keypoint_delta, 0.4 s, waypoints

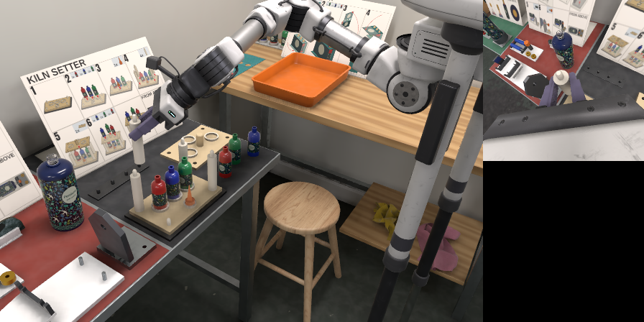R -215 510 850, -76 65 -9, -12 0 99, 23. Camera 1564, 1 57 82, 100 -3 0

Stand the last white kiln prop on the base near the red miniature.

R555555463498500523504500477
